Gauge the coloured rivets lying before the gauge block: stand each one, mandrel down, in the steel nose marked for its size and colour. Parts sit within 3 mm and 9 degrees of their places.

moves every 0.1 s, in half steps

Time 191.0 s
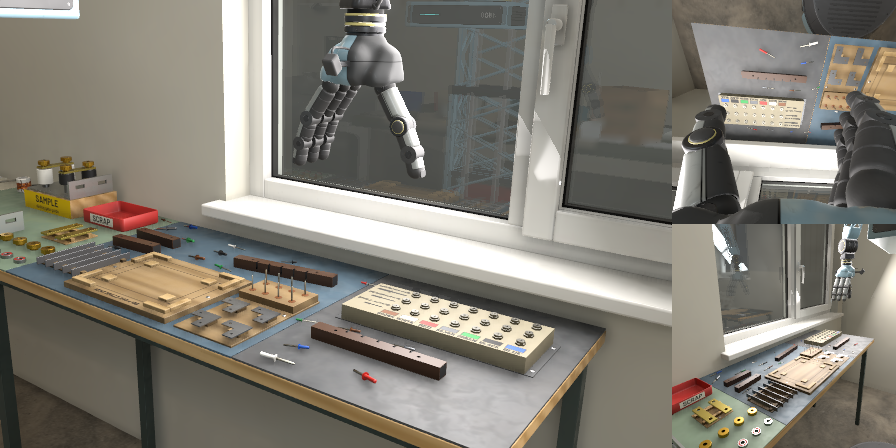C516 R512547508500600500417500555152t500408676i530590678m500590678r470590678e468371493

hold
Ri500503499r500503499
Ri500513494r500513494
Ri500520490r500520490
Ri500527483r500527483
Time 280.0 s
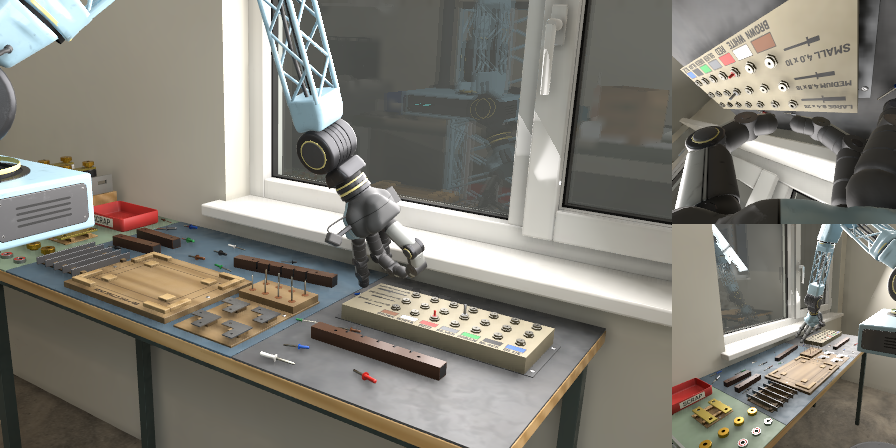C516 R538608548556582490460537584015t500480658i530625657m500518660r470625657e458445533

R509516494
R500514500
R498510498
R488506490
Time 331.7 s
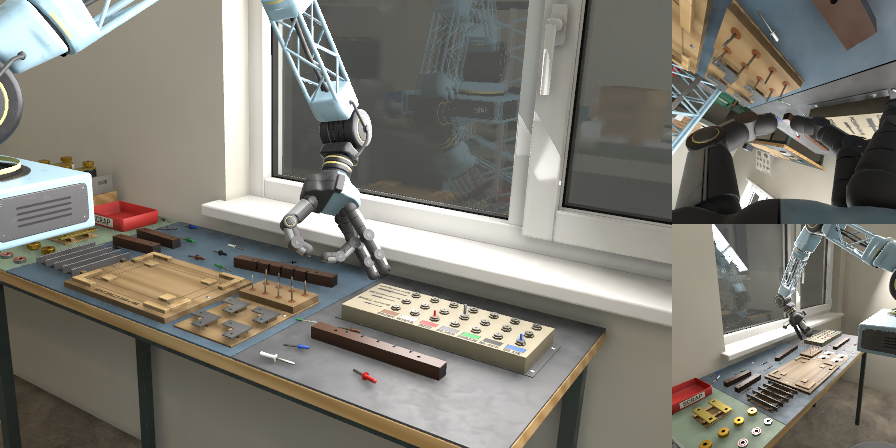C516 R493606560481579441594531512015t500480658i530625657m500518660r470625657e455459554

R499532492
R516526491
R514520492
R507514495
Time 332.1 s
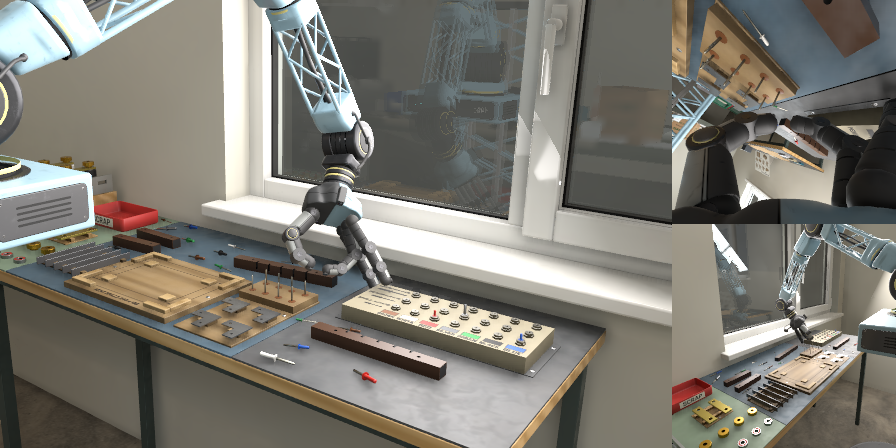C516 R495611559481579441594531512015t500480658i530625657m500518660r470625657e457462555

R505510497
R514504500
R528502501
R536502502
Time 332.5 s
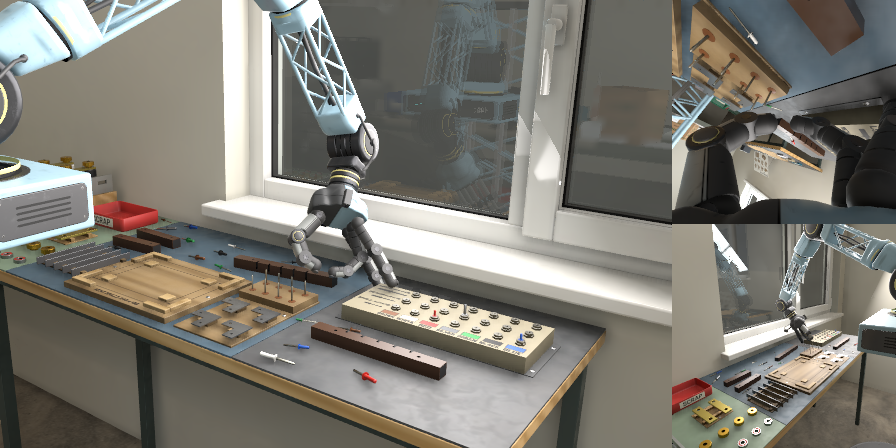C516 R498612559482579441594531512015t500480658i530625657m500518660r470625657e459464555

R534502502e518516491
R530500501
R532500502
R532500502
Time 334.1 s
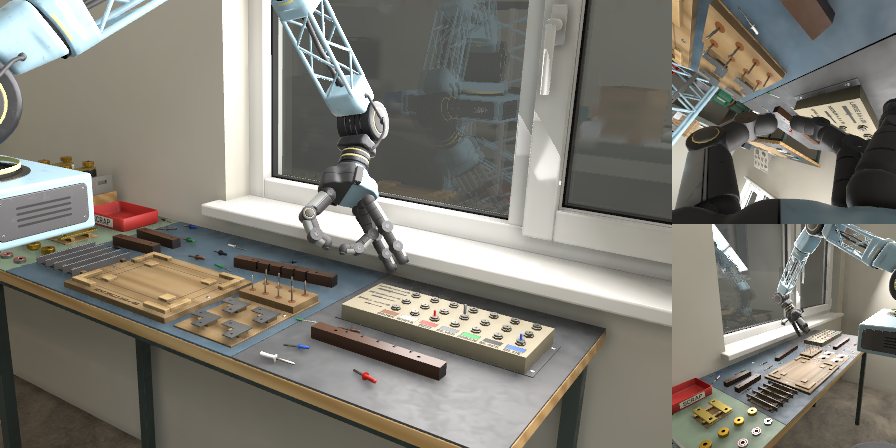C516 R503602563481579441594531512015t500480658i530625657m500518660r470625657e457461553

hold
R498500500
R505508497
R514522490
R523534484
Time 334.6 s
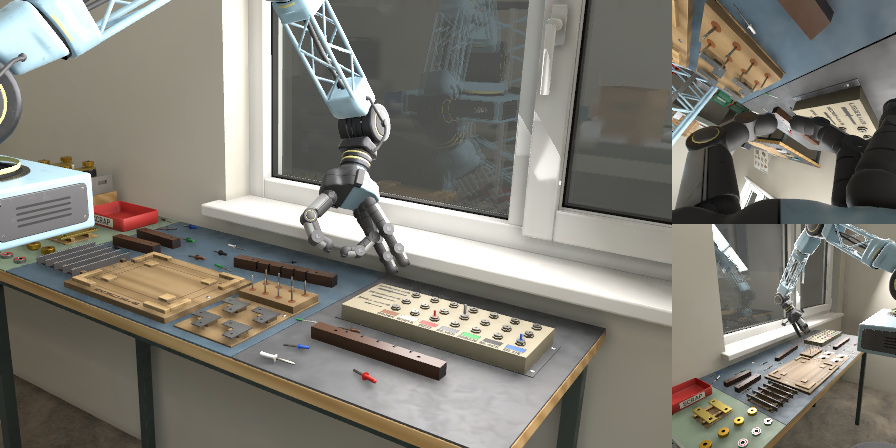C516 R504604562481579441594531512015t500480658i530625657m500518660r470625657e459463553

R527538483
R523534484
R518526489
R510518492
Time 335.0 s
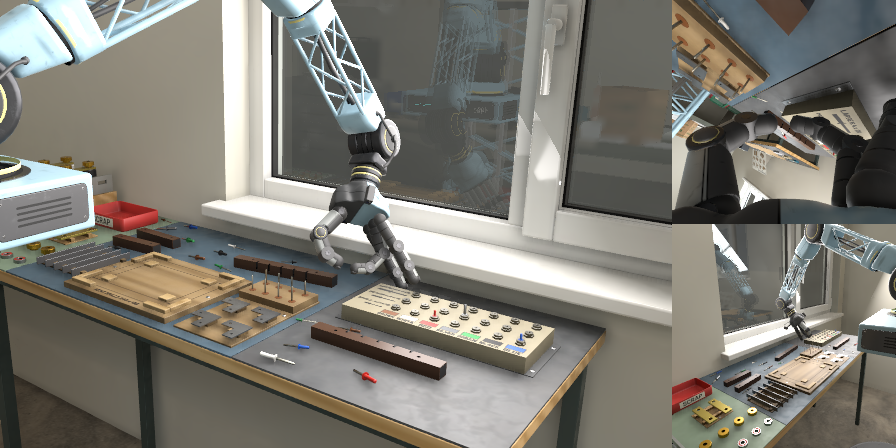C516 R508610560481578441594532512015t500480658i530625657m500518660r470625657e462468554

R505510497e509508494
R506506501
R514502502
R516500503
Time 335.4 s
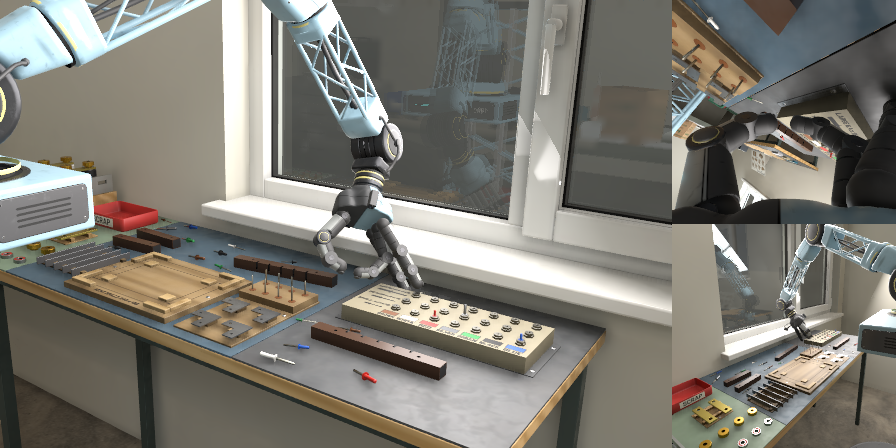C516 R510612559481579441594531512015t500480658i530625657m500518660r470625657e464470553

R508496501
R498490502
R491482506
R484474509
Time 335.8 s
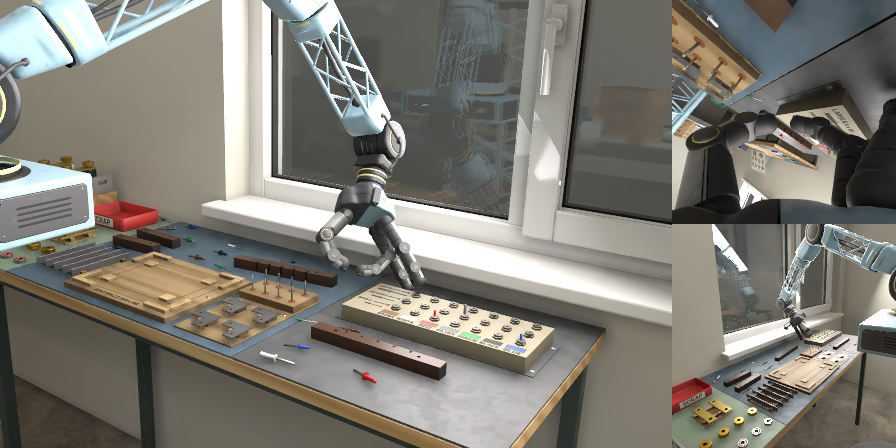C516 R511611559481579441594531512015t500480658i530625657m500518660r470625657e464469553

R479468513
R477466512
R479466513
R484472509
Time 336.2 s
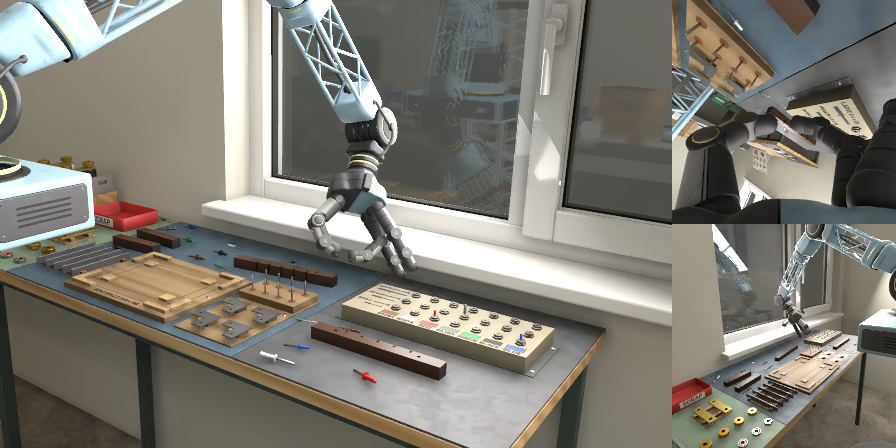C516 R507604562482579441594531512015t500480658i530625657m500518660r470625657e460464553

hold
hold
hold
hold
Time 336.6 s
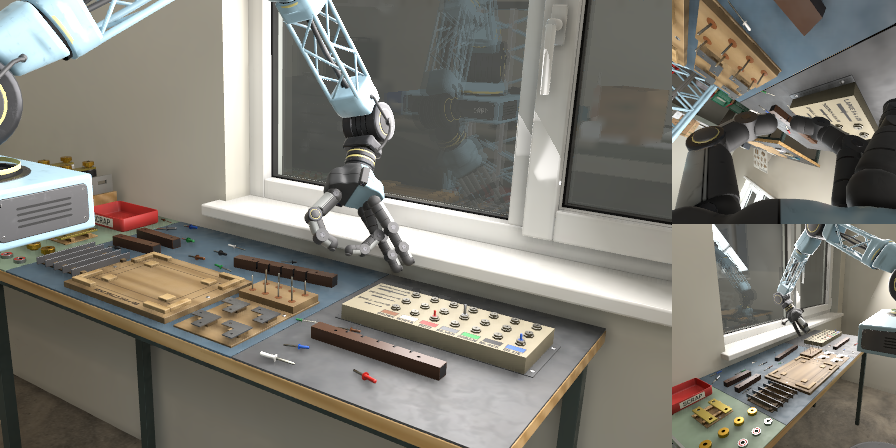C516 R505602563481579441594531512015t500480658i530625657m500518660r470625657e459462553

R503484494501490504500
R513472486503480509500
R533466465504468513500
R552474446503462517500
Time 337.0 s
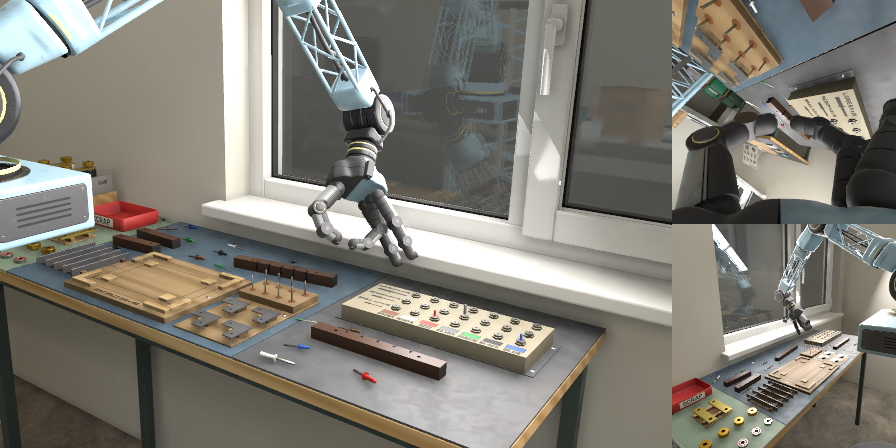C516 R508598560485579440590536524015t500480658i530625657m500518660r470625657e458459550

R566484437503458519500
R567496441501460518500e529502461
R552508457500468514500
R537518472500478510500
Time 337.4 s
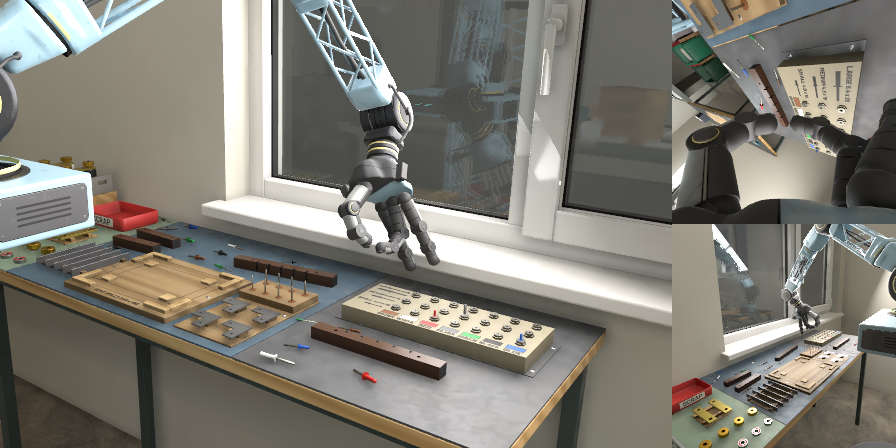C516 R521596548491578438576546547015t500480658i530625657m500518660r470625657e464459542

R518514489501488504500
hold
hold
hold
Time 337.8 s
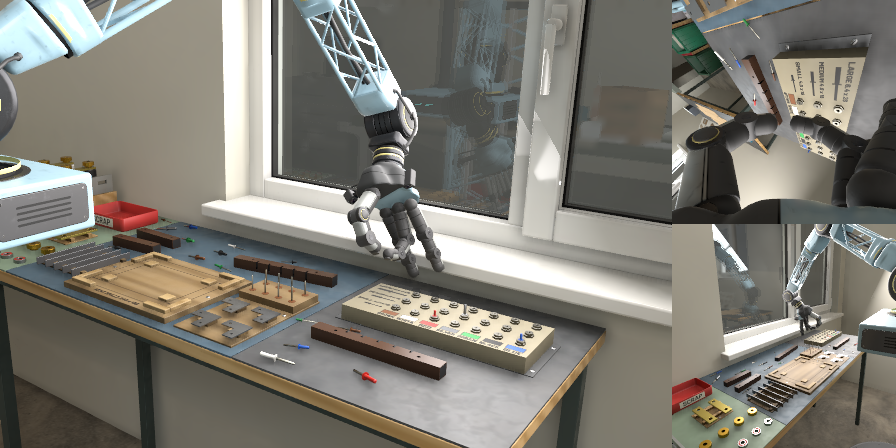C516 R524598547493578438572547551015t500480658i530625657m500518660r470625657e465460542

R502508511
R506518521
R507526530
R507526528
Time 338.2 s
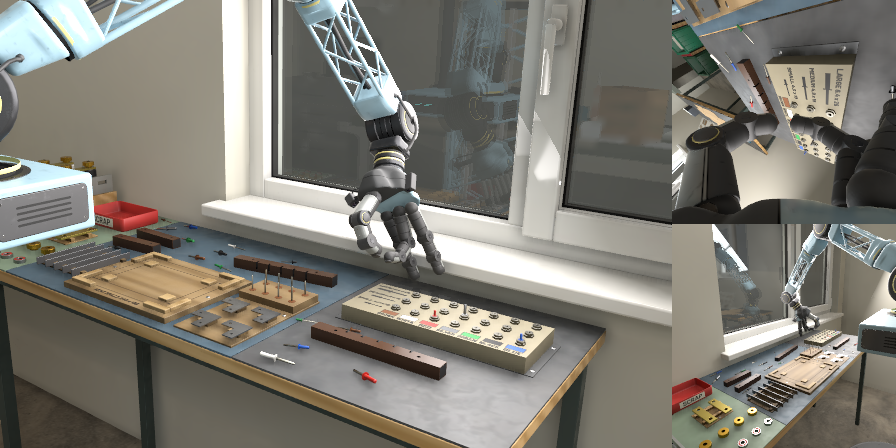C516 R525601550493578438572547551015t500480658i530625657m500518660r470625657e466464544

R509526518
R511528506
R511526498
R509522497i500501499
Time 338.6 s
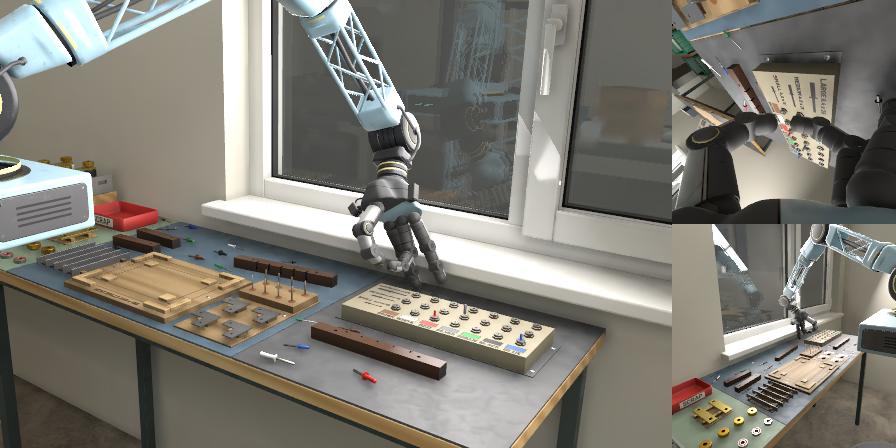C516 R526607552493578438572547551015t500480658i530624657m500518660r470625657e468469546

R506516499
R504512499
hold
R500506500i500502498
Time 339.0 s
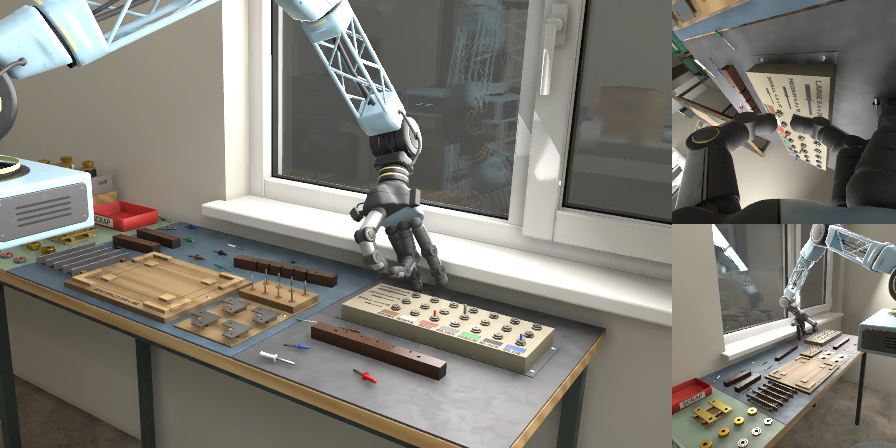C516 R527609552494579439572546552015t500480658i530623658m500518660r470625657e469470546

hold
hold
hold
R499498496
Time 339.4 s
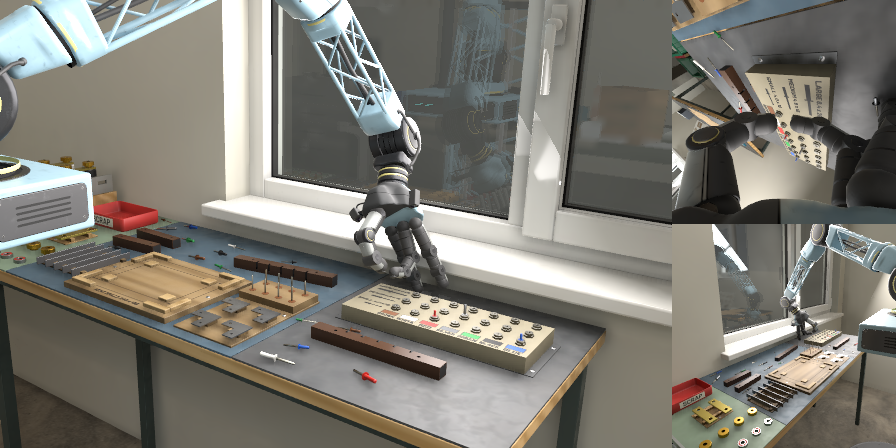C516 R527609552494579439572545552015t500480658i530623658m500518660r470625657e469470546

R496494489
R493494482i500502498
R489496480
R489498480i500500501
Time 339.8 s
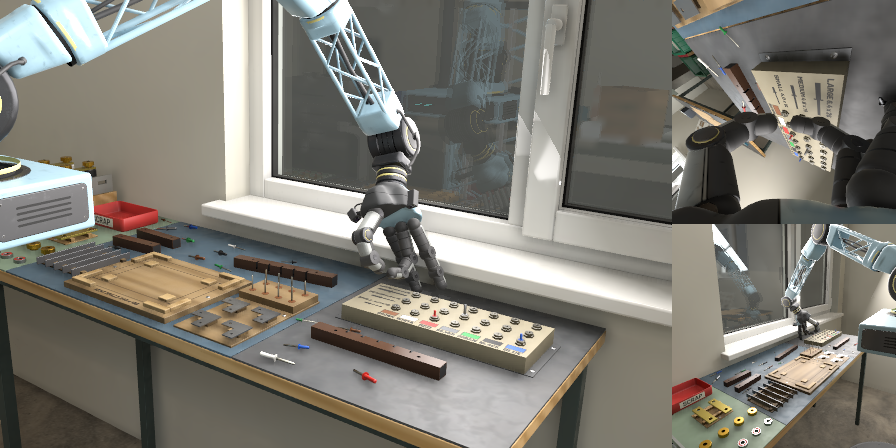C516 R526608549493578438572547551015t500480658i530625656m500518660r470625657e468468545

R492498478
R496498477
R498500475
R502500478
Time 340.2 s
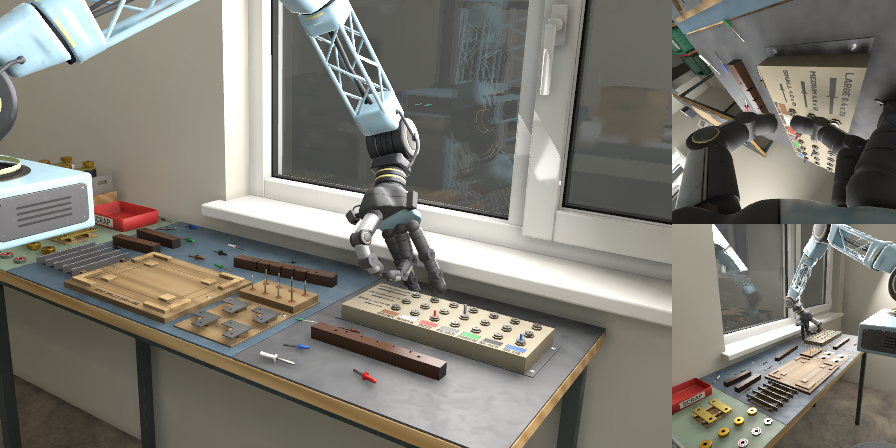C516 R525608544493578438572547551015t500480658i530625657m500518660r470625657e468466544

R504500478
R505500481e507498485
R507500483
R507500485
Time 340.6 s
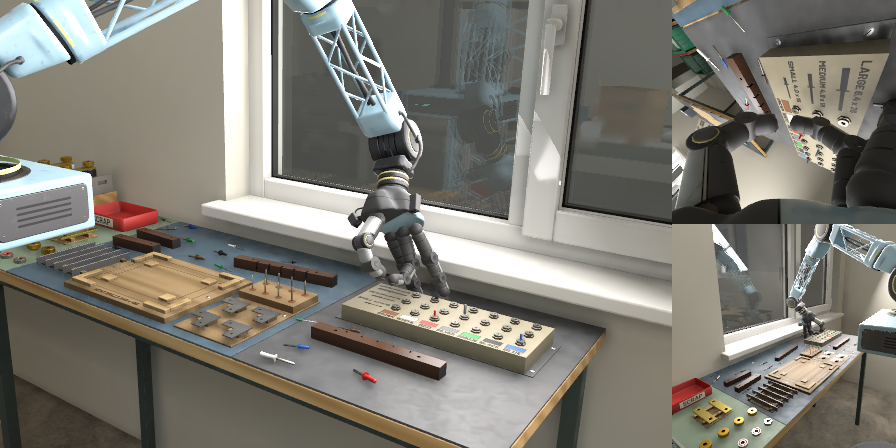C516 R526608540493578438572547551015t500480658i530625657m500518660r470625657e469466541

R506498489
R503500494
R502498498
R496488501
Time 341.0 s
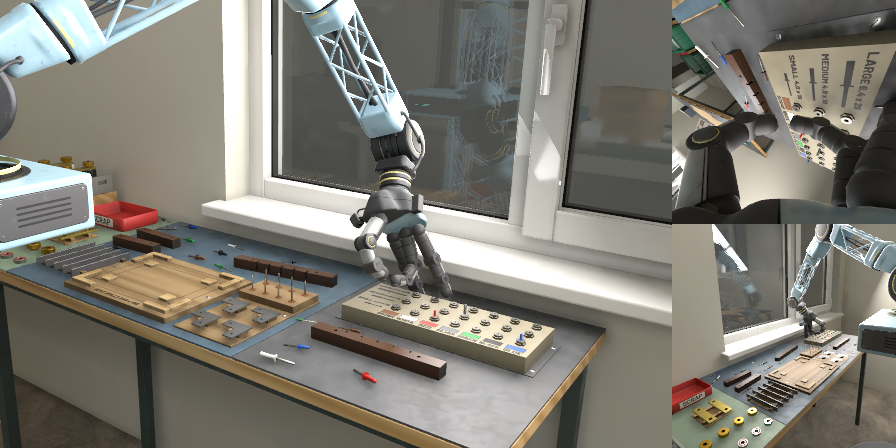C516 R527608539493578438572547551015t500480658i530625657m500518660r470625657e470466540

R489476504
R488468500
R493466493
R499466486
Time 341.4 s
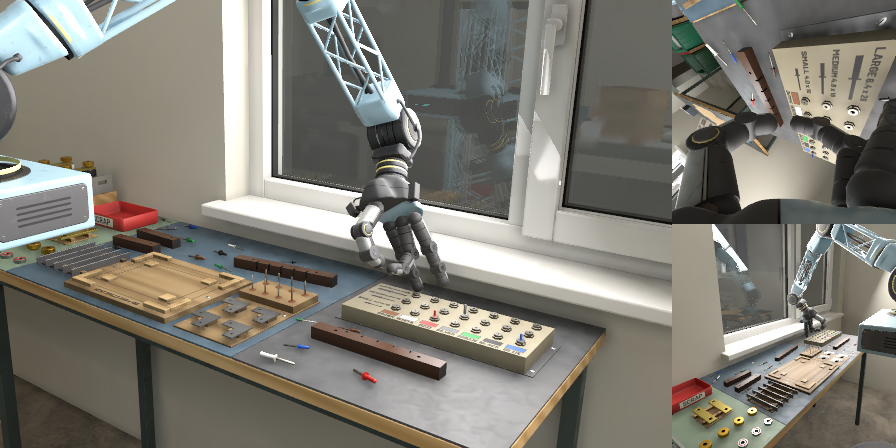C516 R525602539493578438572547551015t500480658i530625657m500518660r470625657e467461539

R499468486
R497480491
hold
hold
hold
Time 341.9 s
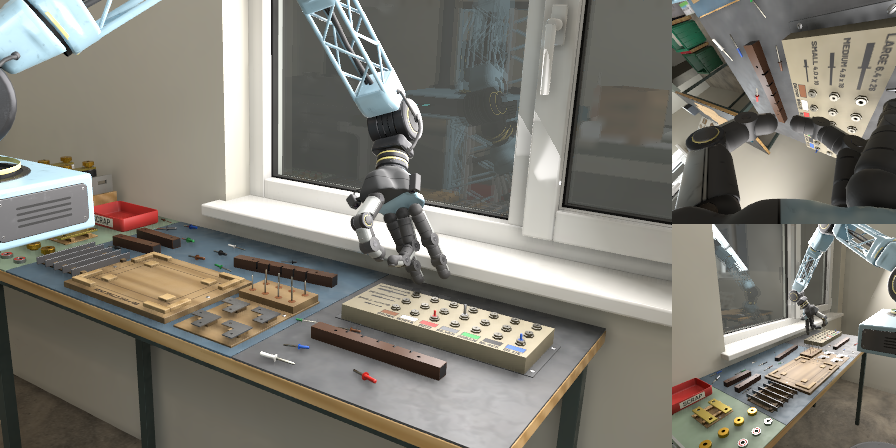C516 R525598537493578438572547551015t500480658i530625657m500518660r470625657e465458538

R493496493504492509500
R488492486511484518500
R487492479518476526500
R489494484523470531500
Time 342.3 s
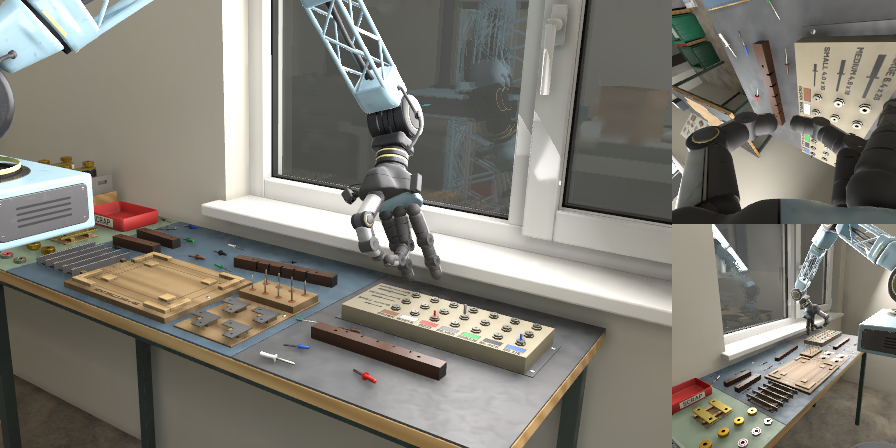C516 R523597535491581442562550561015t500480658i530625657m500518660r470625657e466454532

R494496489529460534500e517476418
R497498493532454534500
R503502496535450533500
R506506503536450529500
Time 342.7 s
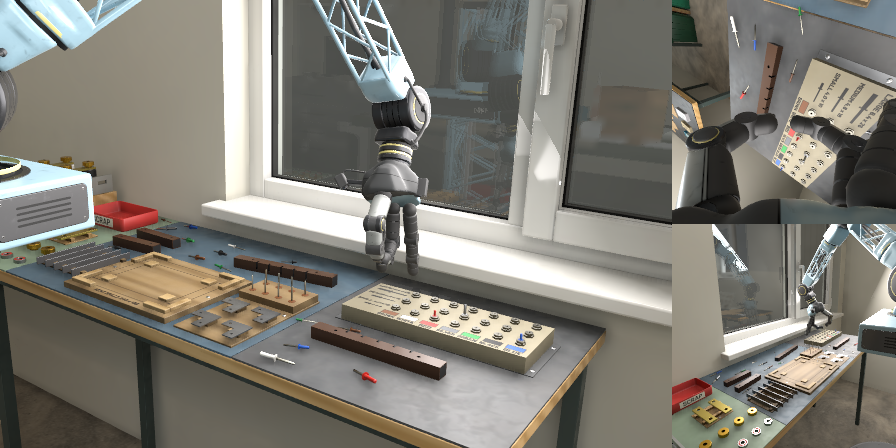C516 R522597534487588455532547582015t500480658i530625657m500518660r470625657e469450516

R509508506536448525500
R511510508537446521500
R514512513536444517500
R518514515534442512500
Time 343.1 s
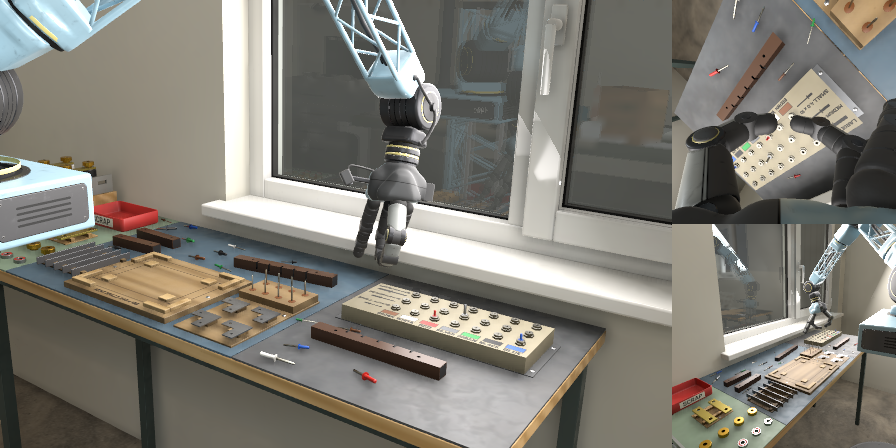C516 R525599536486596474486524596015t500480658i530625657m500518660r470625657e473450501

R519514518533440508500e520518422
R523516520533440506500e522524425
R526520525532438502500e522530433
R531524532529438499500e525536441
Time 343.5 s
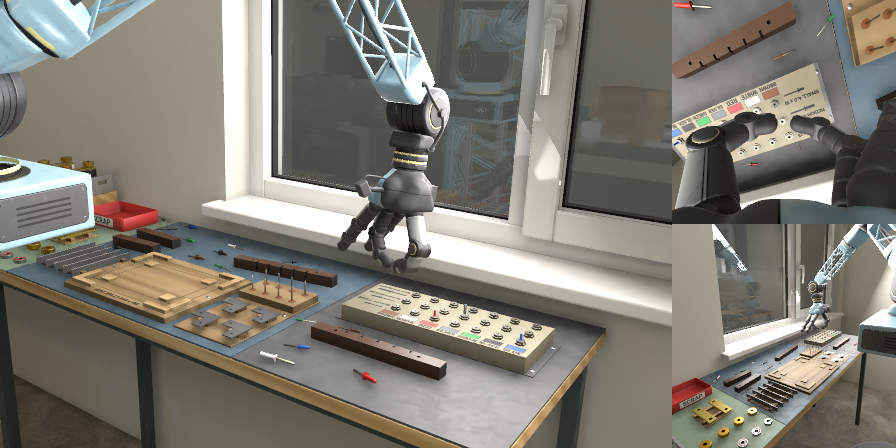C516 R529602540489599491446502584015t500480658i530625657m500518660r470625657e477455487

R537528541525440494500
R546534551524446492500
R554540564518464491500
R557542569510482492500
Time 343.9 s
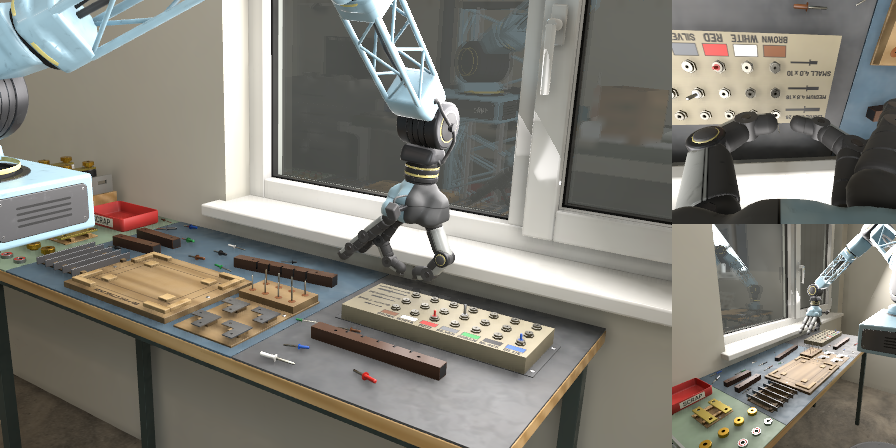C516 R538609550494600503419494558015t500480658i530625657m500518660r470625657e484466481

R548536563503494492500
R532526546503498494500
R516512523
hold
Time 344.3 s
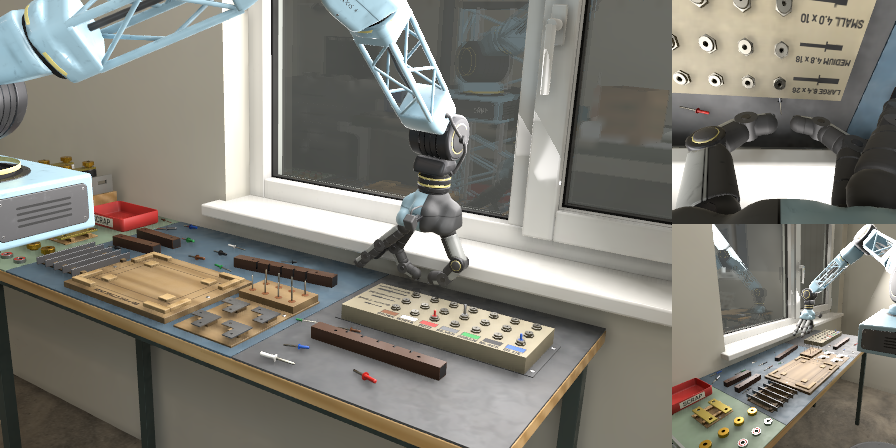C516 R546614560497600505417495556015t500480658i530625657m500518660r470625657e488474488

hold
hold
R502516498
R504534501500498500500
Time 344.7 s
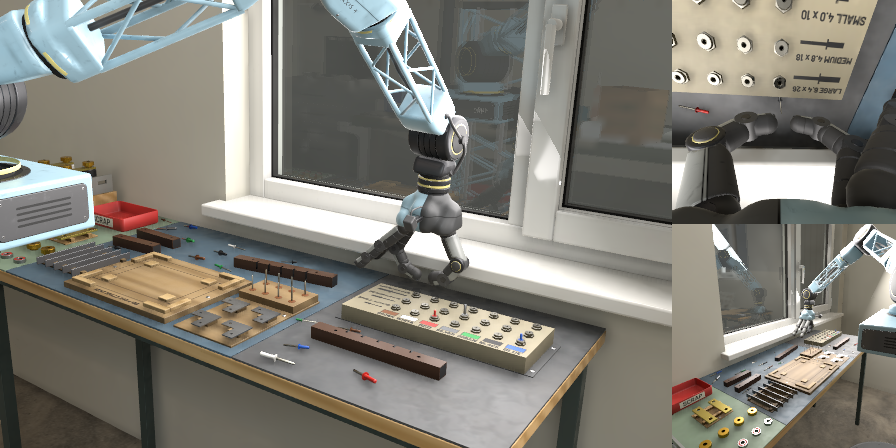C516 R546615560498600505417495556015t500480658i530625657m500518660r470625657e488474488

R504546501
R504542501500498498500
R502532498500498498500
R500522500
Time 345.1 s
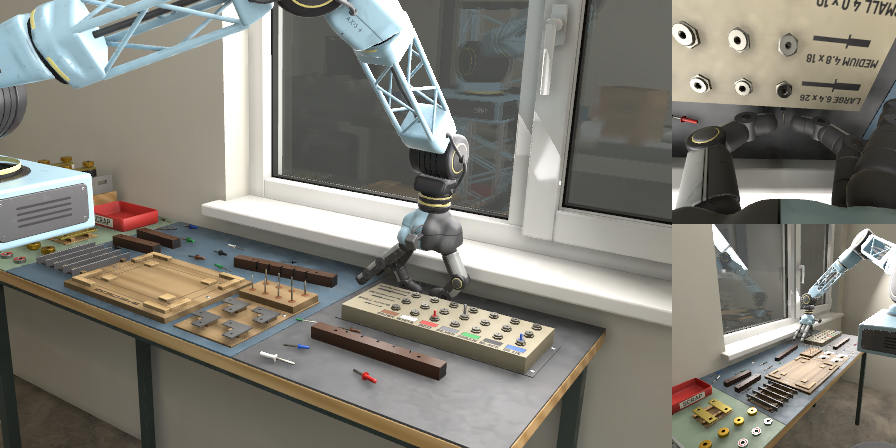C516 R547624560498600505416495554015t500480658i530625657m500518660r470625657e491480490

R498516502
R500510502e504510499
R500506500e503508496
Re502506498
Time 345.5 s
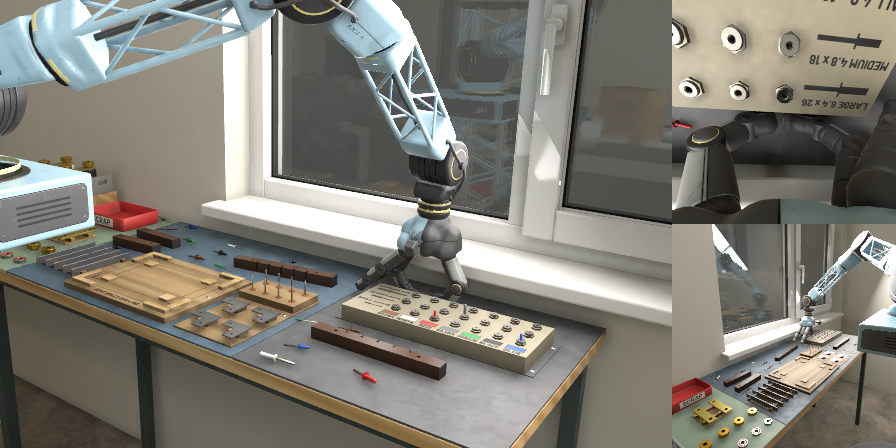C516 R547626560498600505416495554014t500480657i530625657m500518660r470625657e491482490

Rt500500501
hold
Rt500499502
Rt500502501m500497500
R498500502t500504501m500495500
Rm500495500
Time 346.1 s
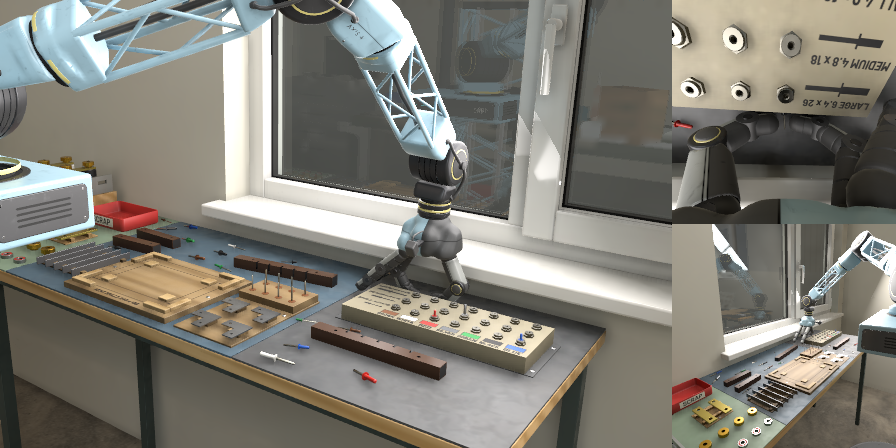C516 R547626560498600505416496554010t500482657i530625657m500515660r470625657e491482490

Rt500504501m500495500
Rt500503500m500495500
Rt500503500m500495500
Rt500504500m500496500
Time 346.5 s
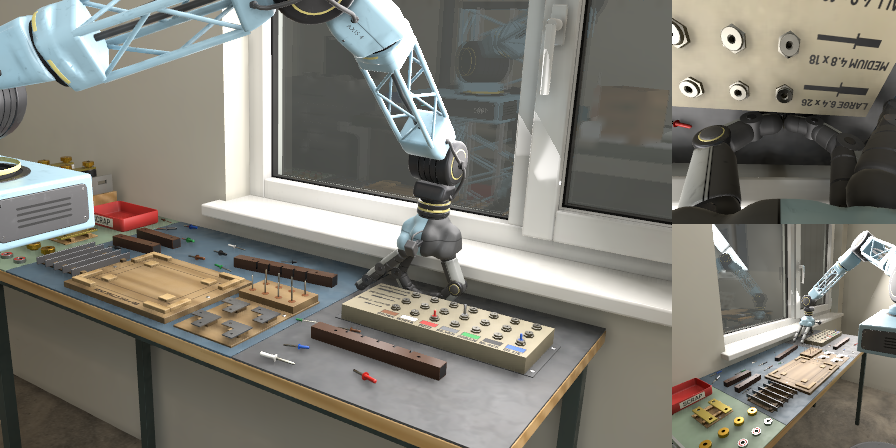C516 R547626561498600505416496554000t500486658i530625657m500509660r470625657e491482490

Rm500497500
Rt500504500
Rt500500499m500497498r500499500
Rt500502499i500496503m500494497r500496504
Rt500504497i500493506m500491495r500493506
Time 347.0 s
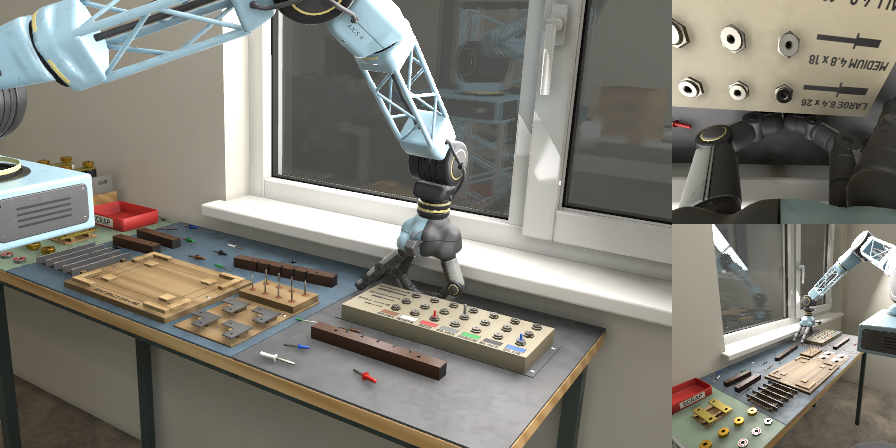C516 R547626561498600505416496554000t500488657i530623658m500508660r470623658e491482490

R500498500t500504498i500493506r500492506
R500490500i500492506r500490508
R500480500i500492506r500494504
R500472500i500492506r500497502
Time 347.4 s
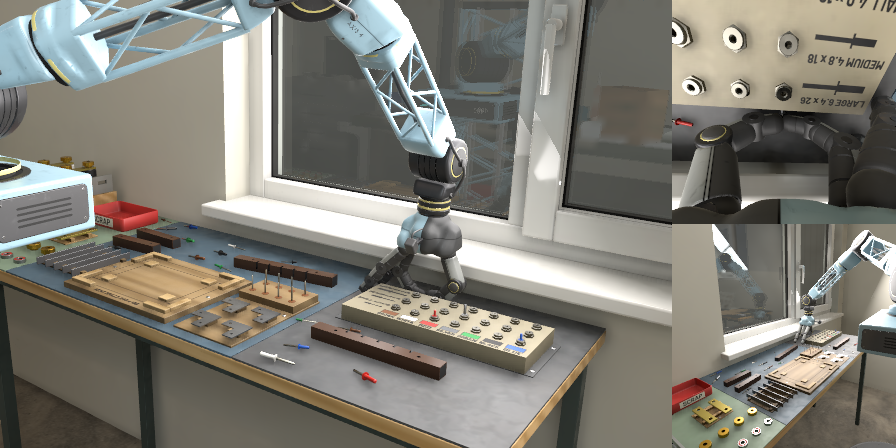C516 R547624561498600505416496554000t500488657i530614666m500507660r470610669e491480490

R500476500i500492505r500499501
Ri500492505
Ri500493504r500502499
Ri500493504
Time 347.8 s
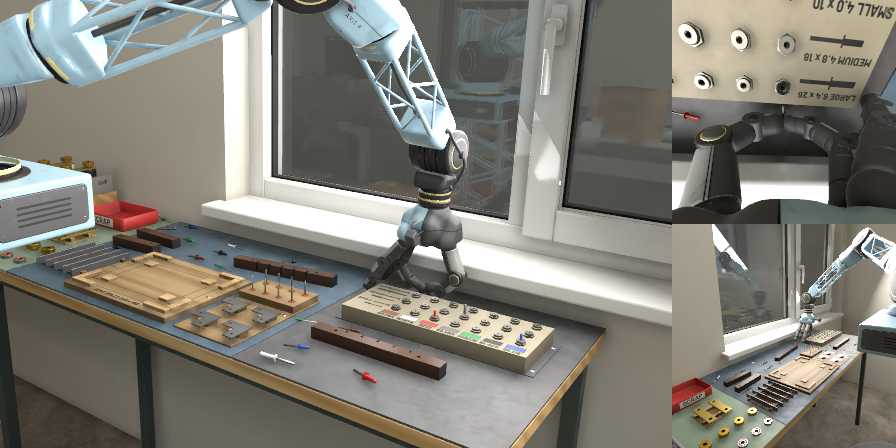C516 R547621561498600505416495554000t500488657i530605672m500507660r470608670e490478489

R500498500i500494503
hold
Ri500496501
R501490494498506500500i500496501
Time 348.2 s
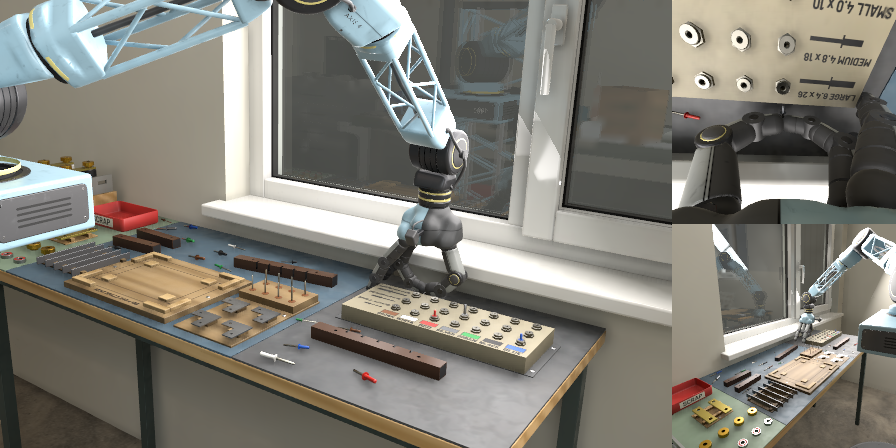C516 R547621561498600505416495554000t500488657i530598675m500507660r470607671e490478489

R501470484498516498500i500497501
R502454464499528496500i500498501
R501448437501540496500
R504456411500552498500
